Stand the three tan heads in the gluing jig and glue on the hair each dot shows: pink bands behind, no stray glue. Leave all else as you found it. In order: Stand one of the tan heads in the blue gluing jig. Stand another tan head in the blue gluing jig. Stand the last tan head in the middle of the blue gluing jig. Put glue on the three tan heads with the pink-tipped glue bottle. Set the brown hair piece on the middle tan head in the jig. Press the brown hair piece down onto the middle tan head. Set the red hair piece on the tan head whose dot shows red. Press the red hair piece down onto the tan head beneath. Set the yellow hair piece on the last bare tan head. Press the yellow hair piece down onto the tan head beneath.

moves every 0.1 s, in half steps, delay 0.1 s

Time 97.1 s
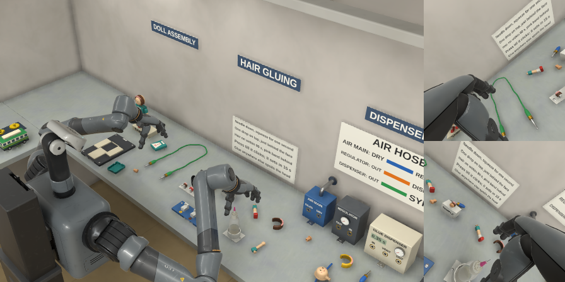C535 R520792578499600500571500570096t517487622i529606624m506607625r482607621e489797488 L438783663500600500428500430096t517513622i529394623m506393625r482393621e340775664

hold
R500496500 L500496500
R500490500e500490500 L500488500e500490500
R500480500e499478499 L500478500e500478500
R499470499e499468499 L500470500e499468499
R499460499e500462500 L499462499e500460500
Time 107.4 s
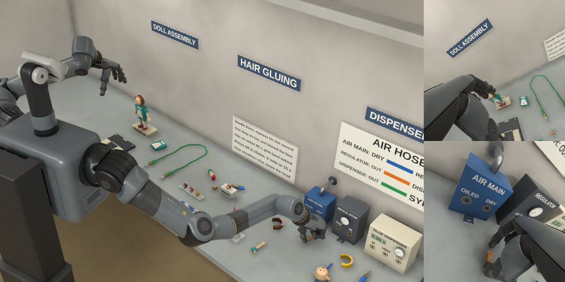C535 R584826568499600499595501530013t517527623i525568625m506544575r487540566e485761516 L403728675500600500449500414096t517513622i529394623m506393625r482393621e308721651

hold
R496504498t500503500i500494500
Rt500503500i500494500 L502500499
R499504498t500499500i500498499
Rt500503499i499495498m500500499r500500499
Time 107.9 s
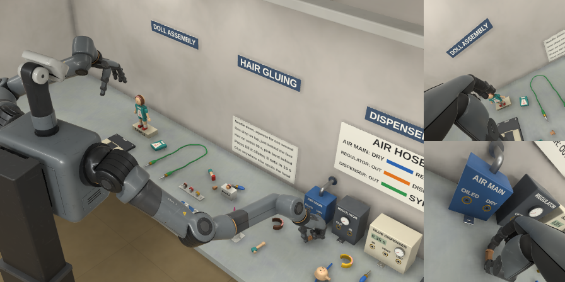C535 R583826568499600499595501530007t517530624i525563626m506544575r487540566e485761516 L403728675500600500449500414096t517513622i529394623m506393625r482393621e308721651

Rt501506498i500493497m500500497r500500497
Rt501507498
Rm500500497r500500497
Rm500500497r500500497
Rm500500497r500500497
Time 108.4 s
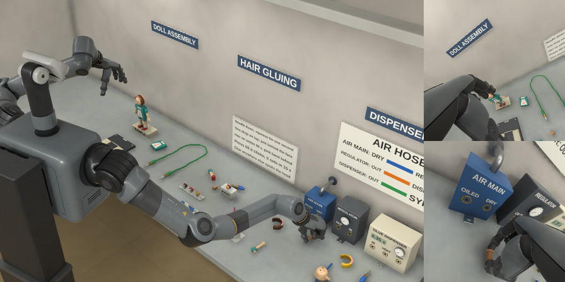C535 R583826568498600499595502530006t517531623i525562625m506544571r487540563e485761516 L403728675500600500449500414096t517513622i529394623m506393625r482393621e308721651

R500492500m500500497r500500497
R500476500
R497452502500496500500m500500497r500501498e508486474
R486434508500492500500
R455438523500474500500 L497498499
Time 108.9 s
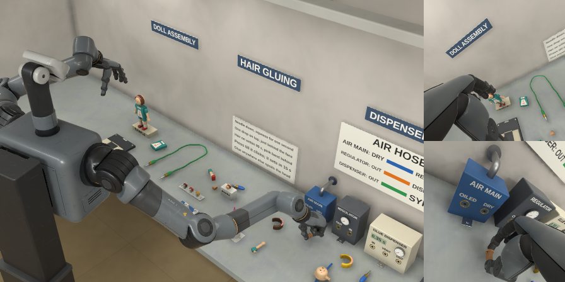C535 R583819568498600499595502532006t517531623i525562625m506544567r487541559e486759511 L404728675500600500449500414096t517513622i529394623m506393625r482393621e309721651

R426456536501454502500
R409478542501442502500
R403492545501438502500
R402502546501438502500
R403502548502438503500
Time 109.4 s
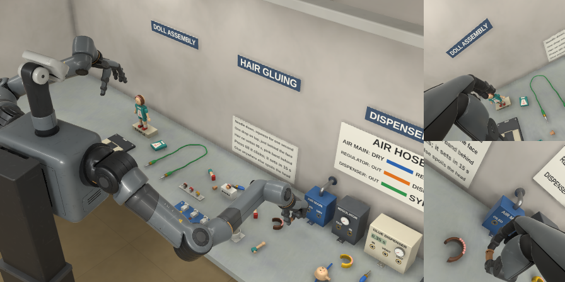C535 R562811578499600499571502570006t517531623i525562625m506544566r487541559e482757498 L403728675500600500449500414096t517513622i529394623m506393625r482393621e308721651

R403502548502438503500
R404502547501438502500
R403502545501438502500
R403500545502438503500
R403500548502438503500
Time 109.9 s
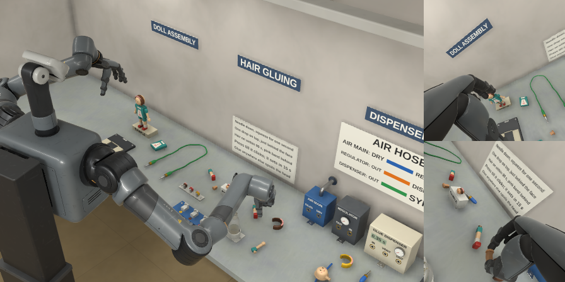C535 R536811591499600499521501598006t517531623i525562625m506544566r487541559e483754495 L403728675500600500449500414096t517513622i529394623m506393625r482393621e308721651

R404500547501438502500
R404502547501438502500
R404504547501440502500
R410514544501442502500
R421530539501448502500
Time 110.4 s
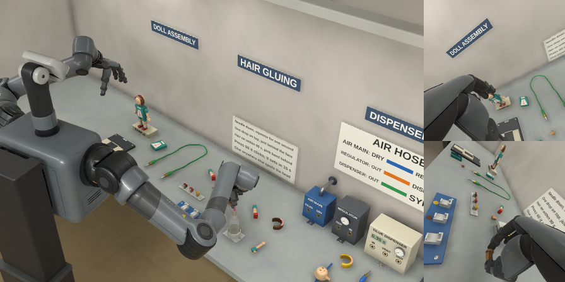C535 R510811603499600499465500594006t517531623i525562625m506544566r487541559e486755503 L403728675500600500449500414096t517513622i529394623m506393625r482393621e308721651

R448546527501466502500
R474554511501484502500 L502500499
R492546502
R499532498
R502520499
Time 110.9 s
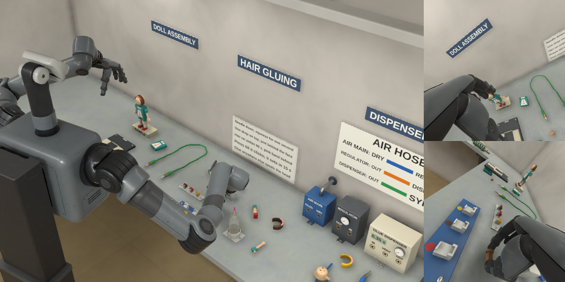C535 R500823608498600499445499584006t517531623i525562625m506544566r487541559e485759509 L403728675500600500449500414096t517513622i529394623m506393625r482393621e309721651

R500516500
R500508500
R500504500 L498500501
hold
hold
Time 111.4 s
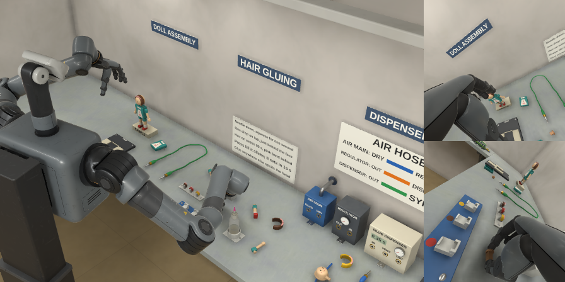C535 R500825608498600499446499584006t517530623i525561624m506544566r487541559e485760510 L403728675500600500449500414096t517513622i529394623m506393625r482393621e308721651

Rt501505499i499496499r500501499
Rt501502500i500498500
Rt500499500i500501500r500499500
Rr500499501
Rt500498500i500502500
Rt500497500i500503500
Rt500494500i501507500m500500501r500500501
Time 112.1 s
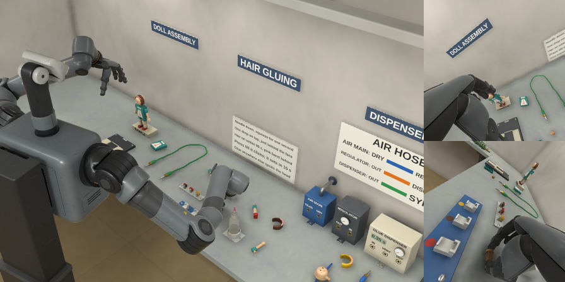C535 R500825608498600500446499584007t517529623i525563625m506544566r487541559e485760510 L403728675500600500449500414096t517513622i529394623m506393625r482393621e308721651

Rt500492500i501508500m500500505r500499504
Rt500491501i501508501m500500506r500499505
R501504497t500492501i501506501m500500506r500499505 L502500499
Rt500493501m500500504r500500504
Ri500504500m500500503
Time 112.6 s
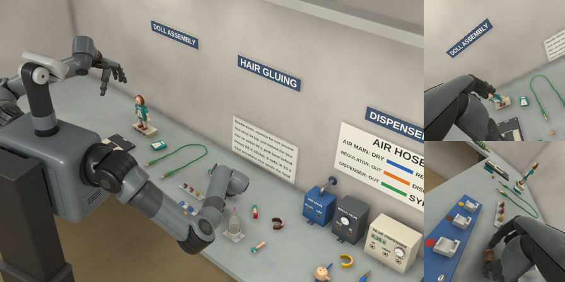C535 R500825608498600500446499584019t517521623i526571625m506544572r487540564e485760510 L403728675500600500449500414096t517513622i529394623m506393625r482393621e308721651

hold
Rt500501500i500499500
Rt500507499i499493499m500500499r500500499
R501504497t500508499i499491499m500500497r500500497
R501496497
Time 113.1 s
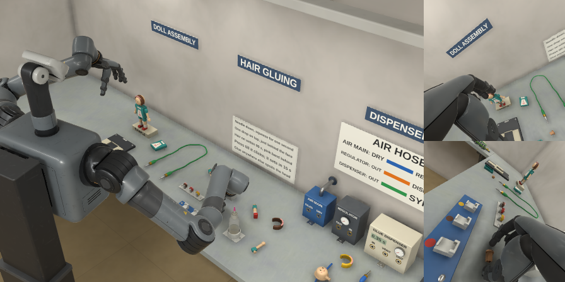C535 R500825608498600499446499584018t517522623i526570624m506544574r487540566e485760510 L403728675500600500449500414096t517513622i529394623m506393625r482393621e308721651

R500484500t501505500m500500497r500500497
R499464503t501504500i500497500m500500497r500500497 L498500501
R498450501500504500500t500503500m500500497r500500497 L498500501
R500448500500522500500t499499501i500501501m500500505r500500505
R499456498500542500500t500501500i500499500m500500505r500500505
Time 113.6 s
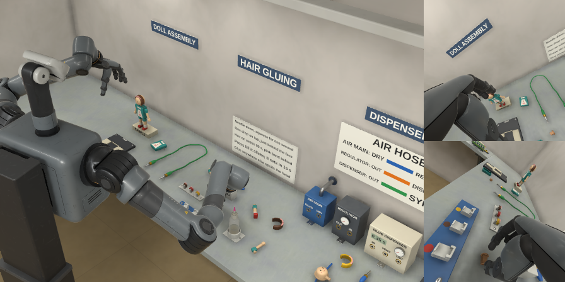C535 R500817608498600499448500586007t517530623i525563624m506544569r487540561e486757506 L403728675500600500449500414096t517513622i529394623m506393625r482393621e308721651

R499472498500552500500t500498501i500502501m500500505r500500505
R499490498499556498500
R499498498499560498500
R499500498500546500500
R499500498500522500500
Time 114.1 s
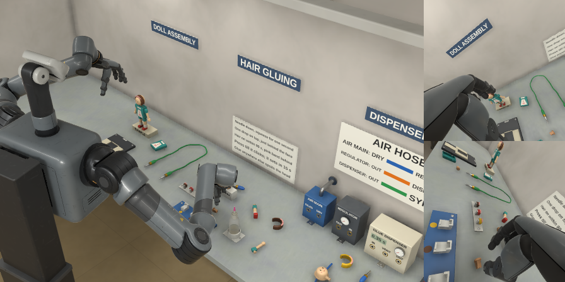C535 R500812608498600499496501600011t517527624i525565625m506544575r487540567e479760498 L403728675500600500449500414096t517513622i529394623m506393625r482393621e308721651

R500500500
hold
R500500500500500500500
R499500498500512500500
R499500498500526500500
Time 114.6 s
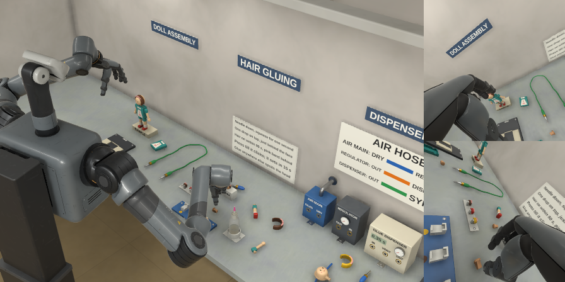C535 R500812608498600499502501600011t517527624i525565625m506544575r487540567e478761498 L403728675500600500449500414096t517513622i529394623m506393625r482393621e308721651

R499498498500540500500
R500498500499548498500
R500500500499552498500
R500500500499554498500
R499500498499556498500
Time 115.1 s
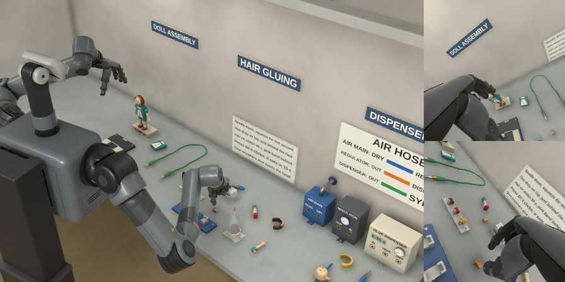C535 R500812607498600499543501590011t517527624i525565625m506544575r487540567e467771500 L403728675500600500449500414096t517513622i529394623m506393625r482393621e308721651

R499500498499556498500
R500500500500552500500
R500500500500548500500
R500500500497540499500
R500500500497532499500
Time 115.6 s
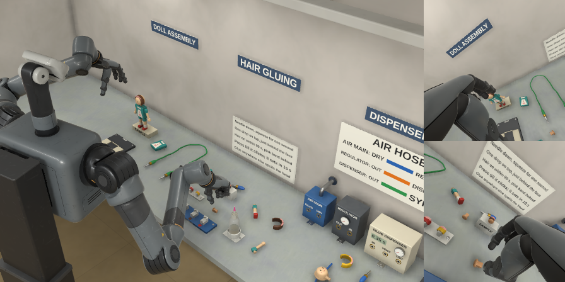C535 R500812607498600500580502560011t517527624i525565625m506544575r487540567e457779507 L403728675500600500449500414096t517513622i529394623m506393625r482393621e308721651

R500500500499518498500
R500500500500506500500
hold
R502500499500500500500
hold
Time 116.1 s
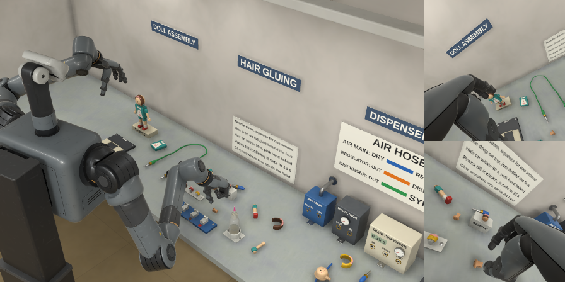C535 R500812607498600499587502550011t517527624i525565625m506544575r487540567e456780509 L403728675500600500449500414096t517513622i529394623m506393625r482393621e308721651

R499520498500502500500
R500544496499504498500
R500552496
R499546498500502500500
R499534498
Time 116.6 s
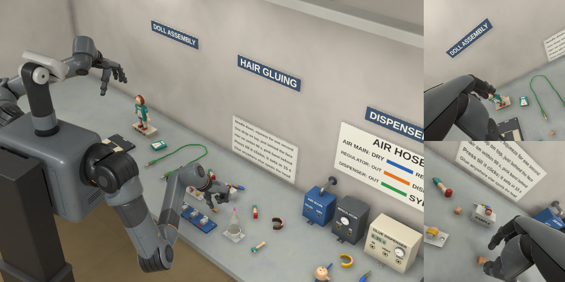C535 R500820606499600499588502548011t517527624i525565625m506544575r487540567e453781509 L403728675500600500449500414096t517513622i529394623m506393625r482393621e308721651

R500522500
R500514500
R500512500
R500510500e505498497
R499506498
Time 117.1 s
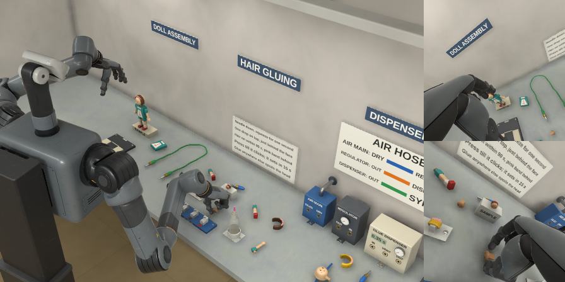C535 R500825606499600499588501548010t517527624i525565625m506544575r487540567e453781509 L403728675500600500449500414096t517513622i529394623m506393625r482393621e308721651

hold
hold
R499504498t500503500i500499500
R499502498t500506500i500495500
hold
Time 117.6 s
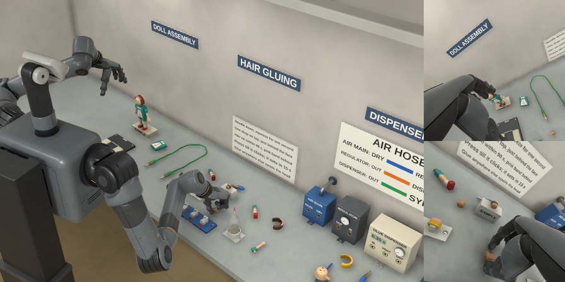C535 R500825606499600499588501548009t517529624i525565625m506544575r487540567e453781508 L403728675500600500449500414096t517513622i529394623m506393625r482393621e308721651

Rt500505500i500494500
Rt500505500i500494500
Rt500505500i500494500
Rt500505500i500494500
Rt500502499i500496499
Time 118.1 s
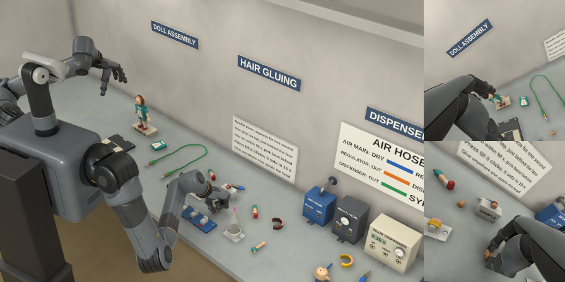C535 R500825606499600499588501548000t517536624i524558626m506544575r487540567e453781508 L403728675500600500449500414096t517513622i529394623m506393625r482393621e308721651

Rt501506498i500493497m500500498r500500499
Rt501507497i499492496m500500497r500500497
Rt501509498i499492497
Rm500500497r500500497
Rm500500497r500500497
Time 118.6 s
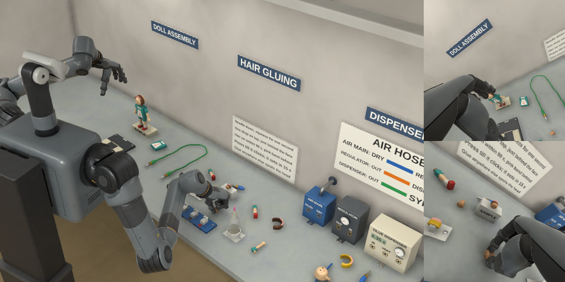C535 R500825606499600499588502548000t516537624i524556625m506544572r487540564e453781508 L403728675500600500449500414096t517513622i529394623m506393625r482393621e308721651

R500502500t502507498m500500497r500500497
R500500500
R500490500m500500497r500501497
R500474500
R498448501500496500500
